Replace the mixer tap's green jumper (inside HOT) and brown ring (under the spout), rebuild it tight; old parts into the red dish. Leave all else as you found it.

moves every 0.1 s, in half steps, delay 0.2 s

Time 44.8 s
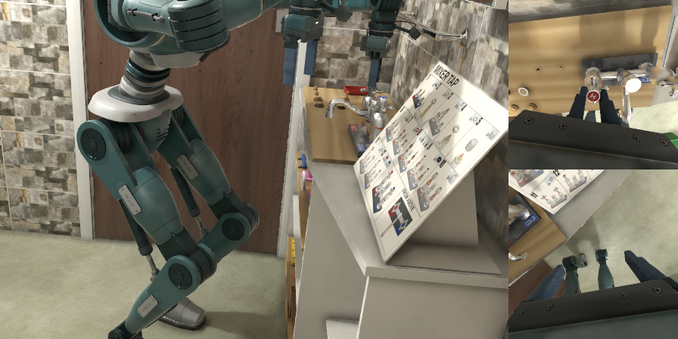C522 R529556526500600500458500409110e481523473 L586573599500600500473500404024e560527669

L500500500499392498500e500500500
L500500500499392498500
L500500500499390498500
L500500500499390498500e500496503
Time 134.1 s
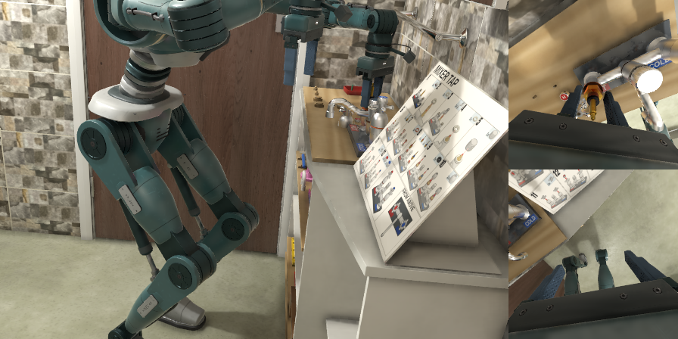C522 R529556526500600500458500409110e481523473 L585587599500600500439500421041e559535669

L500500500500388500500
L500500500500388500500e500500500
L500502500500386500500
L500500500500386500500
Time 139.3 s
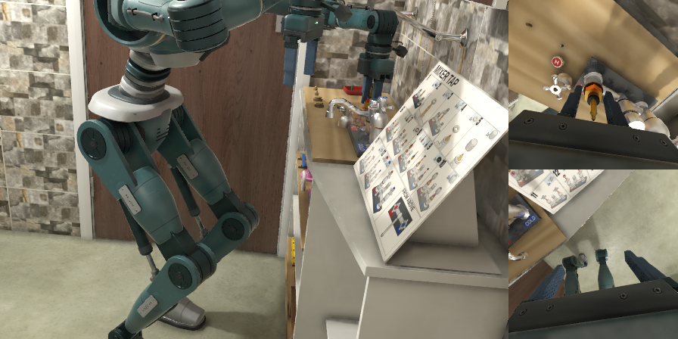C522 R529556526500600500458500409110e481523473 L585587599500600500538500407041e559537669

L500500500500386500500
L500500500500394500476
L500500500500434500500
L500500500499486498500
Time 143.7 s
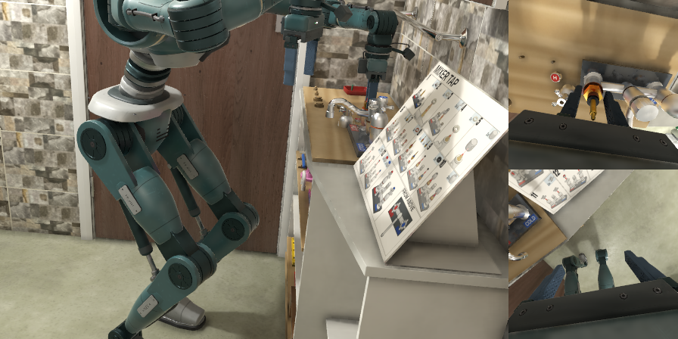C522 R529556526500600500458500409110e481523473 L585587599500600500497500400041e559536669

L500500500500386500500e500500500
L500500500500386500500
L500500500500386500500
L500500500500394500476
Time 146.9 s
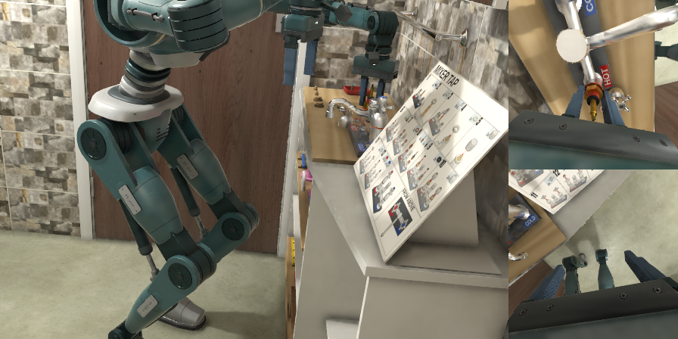C522 R529556526500600500458500409110e481523473 L585588599499600500411500545037e559534670

L500500500500394500500
L500500500500394500500
L500500500500392500500
L500500500500394500500e500500500
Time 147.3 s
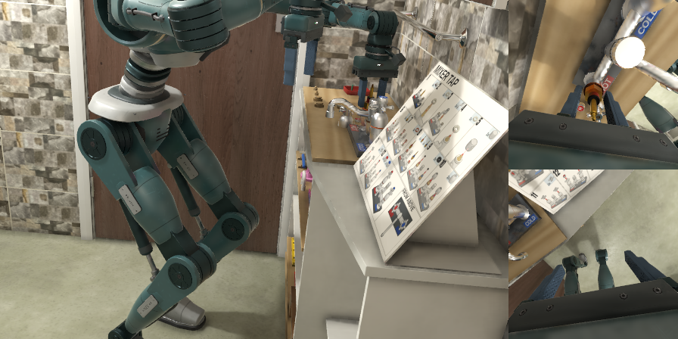C522 R529556526500600500458500409110e481523473 L585588599500600500405500470041e559535670

L498500501500394500500
L500500500500394500500
L500500500498394501500
L500500500498394501500e500500500
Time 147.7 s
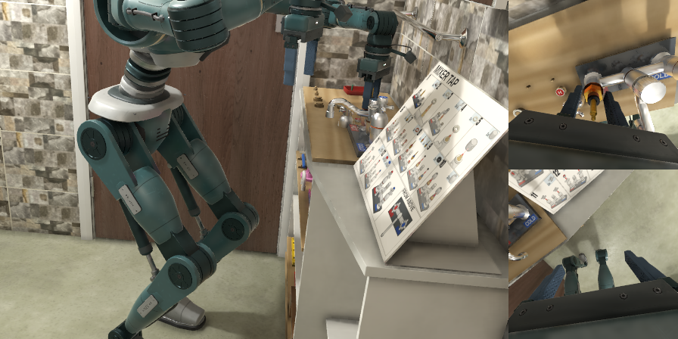C522 R529556526500600500458500409110e481523473 L585587599500600500455500411041e559535669

L500500500500394500500
L500500500500394500500
L500500500500394500500
L500500500500402500476
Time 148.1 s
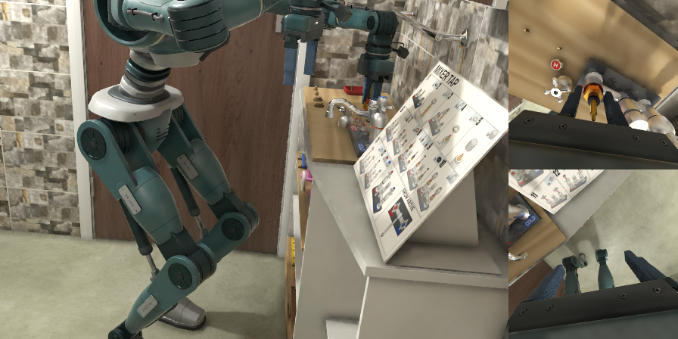C522 R529556526500600500458500409110e481523473 L585587599500600500531500405041e559536669

L500500500500438500500
L500500500500484500500
L500500500500524500500e501490502
L500500500500550500500
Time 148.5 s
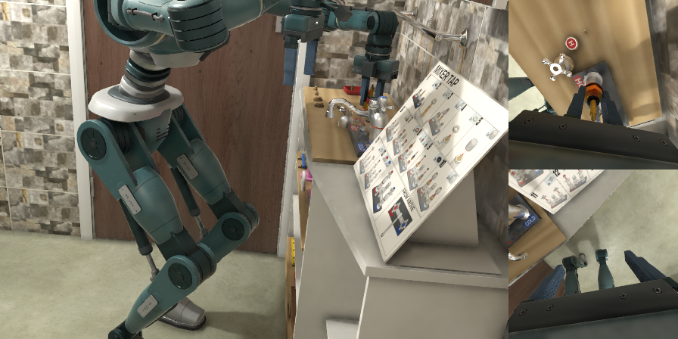C522 R529556526500600500458500409110e481523473 L585587599500600500577500436028e559538669

L500500500500560500500
L500500500500562500500
L500500500500560500500
L500500500500556500500
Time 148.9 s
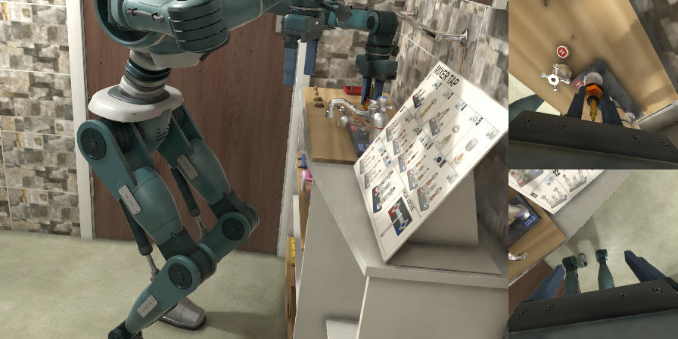C522 R529556526500600500458500409110e481523473 L586588599500600500545500410028e559537669

L500500500500556500500
L500500500500556500500
L498500501500556500500
L498500501500556500500
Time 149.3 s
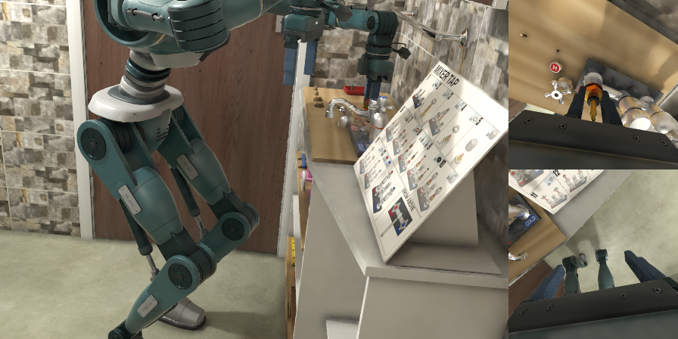C522 R529556526500600500458500409110e481523473 L586588599500600500509500400028e559537669

L498500501500556500500e500494503
L498500501500558500500
L498500501500556500500
L498500501500556500500
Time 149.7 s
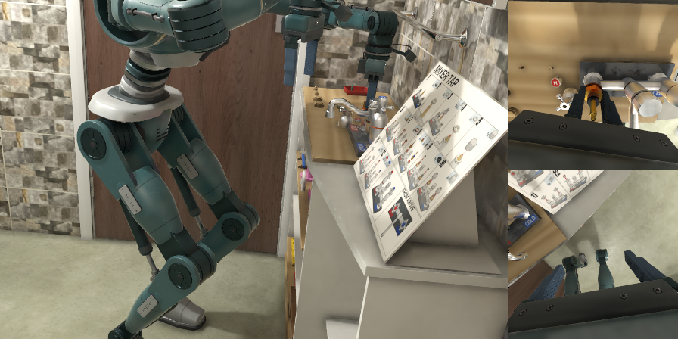C522 R529556526500600500458500409110e481523473 L586588599500600500468500405028e559536669

L498500501500558500500
L498500501500556500500
L498500501500556500500e500494503
L498500501500556500500
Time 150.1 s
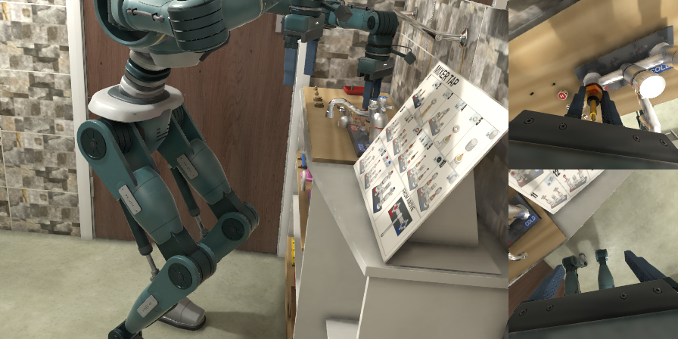C522 R529556526500600500458500409110e481523473 L585588598500600500429500430028e559536669

L500500500500494500500
hold
hold
hold
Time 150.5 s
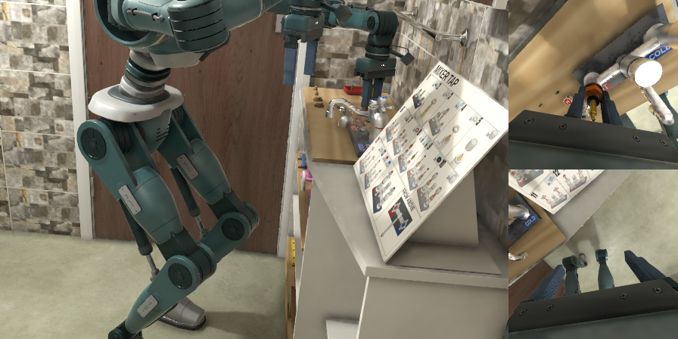C522 R529556526500600500458500409110e481523473 L585588598500600500423500436028e559535669

hold
L500500500500506500500
L500500500500516500500
hold
L500500500500508500500
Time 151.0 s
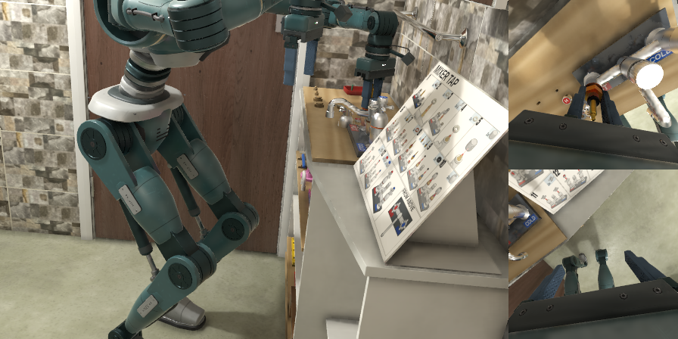C522 R529556526500600500458500409110e481523473 L585588599500600500422500437028e559535669

hold
hold
L500500500500506500500
L500500500500510500500
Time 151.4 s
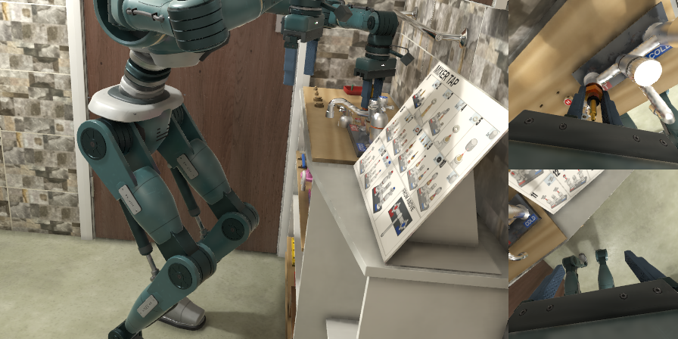C522 R529556526500600500458500409110e481523473 L585588598500600500419500442028e559535669

hold
hold
L500500500500506500500
L500500500500510500500
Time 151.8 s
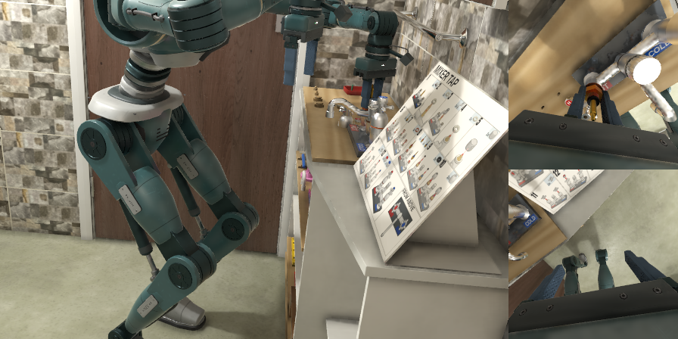C522 R529556526500600500458500409110e481523473 L585588598500600500417500444028e559535669

hold
L500500500500508500500
hold
hold
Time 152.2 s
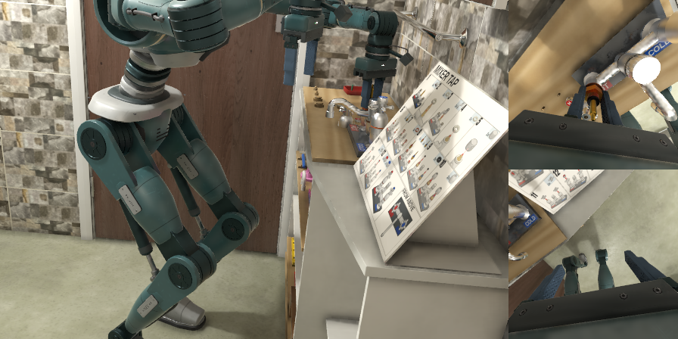C522 R529556526500600500458500409110e481523473 L585588598500600500416500446028e559535669

L500500500500508500515
L500500500500508500513
L500500500500506500500
hold
hold
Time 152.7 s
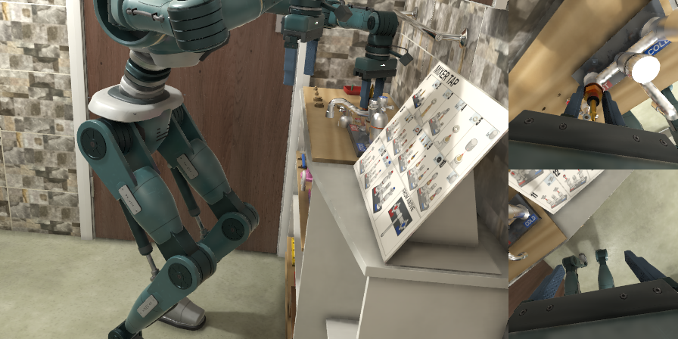C522 R529556526500600500458500409110e481523473 L585588598500600500415500447038e559536669

hold
L500474500
L498448501
L495446507
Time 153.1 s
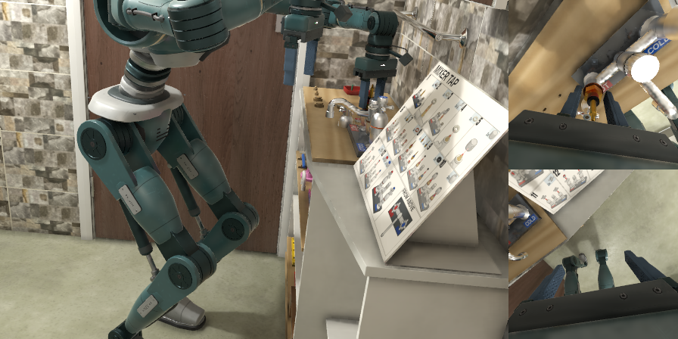C522 R529556526500600500458500409110e481523473 L585587599499600500414500449041e559535669

L490462513
L486480520500498500500
L484496521500492500500
L487504519500480500500
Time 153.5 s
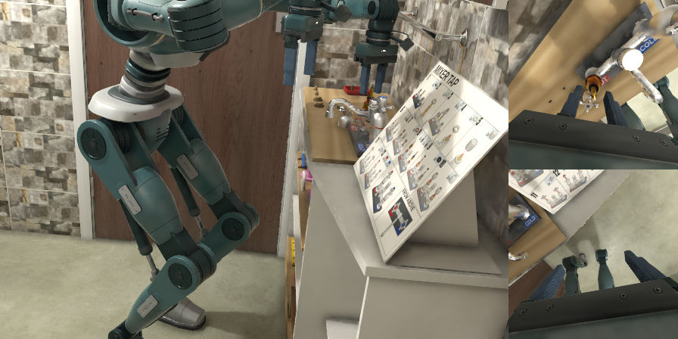C522 R529556526500600500458500409110e481523473 L584578600500600500414500449041e559532671

L492504512500468500522
L495504510500462500500
L494504508501462502500
L494504508498460501500
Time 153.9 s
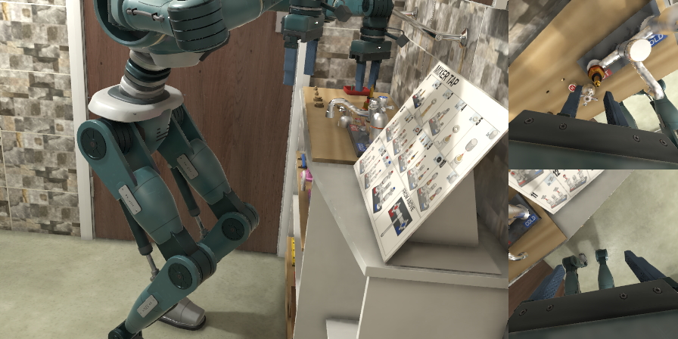C522 R529556526500600500458500409110e481523473 L582578604500600500422500437042e557532675

L494504508498460501500
L494504508500460500500e496492508
L494504508500462500500e496492508
L494504508500462500500
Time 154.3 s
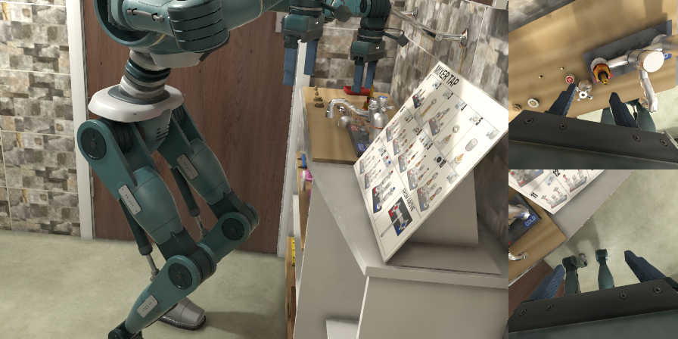C522 R529556526500600500458500409110e481523473 L581578606500600499444499417063e556533677

L494506508501462502500
L495506510501462502500
L495504510500462500500
L494504508500460500500
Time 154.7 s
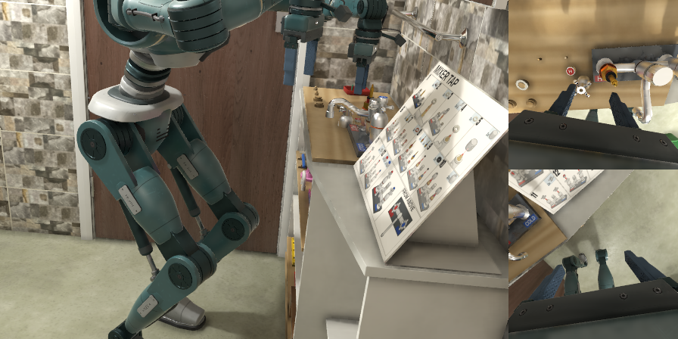C522 R529556526500600500458500409110e481523473 L579580607499600500473500404063e555532679

L494506508500460500500
L494506508500462500500
L495506507500462500500
L495506507500462500500
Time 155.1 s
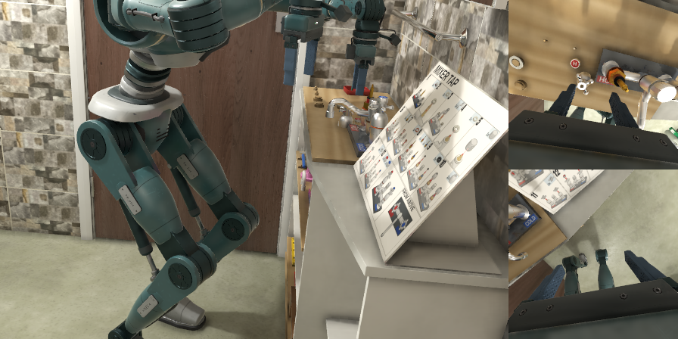C522 R529556526500600500458500409110e481523473 L578581609499600500499500400063e554533680

L495506507500462500500
L495506507500462500500
L495506507500460500500
L495508507500460500500
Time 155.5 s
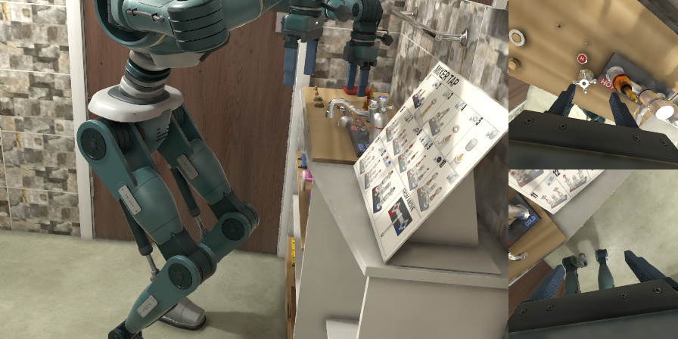C522 R529556526500600500458500409110e481523473 L577582611500600500527500404063e553534682

L495508507500462500500
L495508507500462500500
L495506507500462500500
L495508507500462500500e497494505
